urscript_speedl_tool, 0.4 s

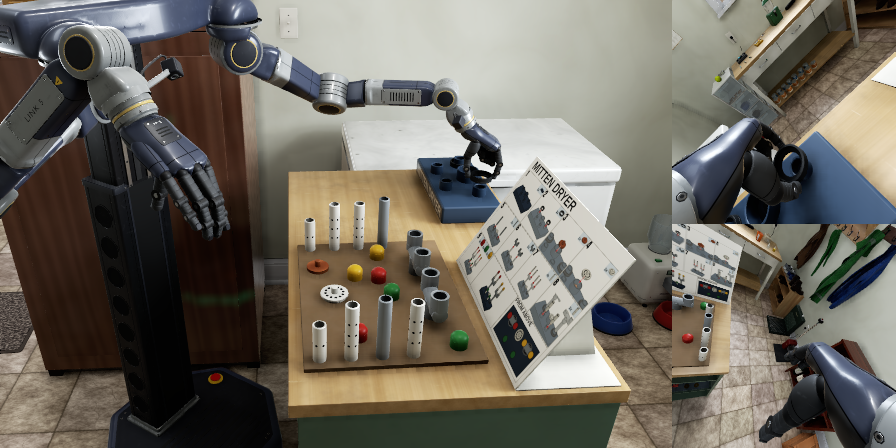R -200 386 733, 0 100 0, 86 0 -52, 96, tips 15 -12 123, 21 106 124, 4 106 125, -13 107 122, -28 104 102. L 392 646 1464, 0 100 0, -100 0 10, 35, tips 15 -12 124, 15 -78 125, 6 -45 63, -10 -43 56, -22 -42 51. Base. Camera 756, 0 48 88, 100 -1 0

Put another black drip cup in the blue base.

speedl(in_tool([0.000, 0.000, 0.000, 0.00, 0.00, 0.00]), a=5) # right
rq_move(0) # right
set_thumb([0.000, 0.000, 0.000]) # right
set_index([0.000, 0.000, 0.000]) # right
set_middle([0.000, 0.000, 0.000]) # right
set_ring([0.000, 0.000, 0.000]) # right
set_little([0.000, 0.000, 0.000]) # right
speedl(in_tool([0.000, -0.001, 0.021, 0.00, 0.00, 0.00]), a=5) # left
rq_move(202) # left
set_thumb([0.000, 0.000, 0.000]) # left
set_index([0.000, 0.000, 0.000]) # left
set_middle([0.000, 0.000, 0.000]) # left
set_ring([0.000, 0.000, 0.000]) # left
set_little([0.000, 0.000, 0.000]) # left
set_base([0.000, 0.000, 0.000])
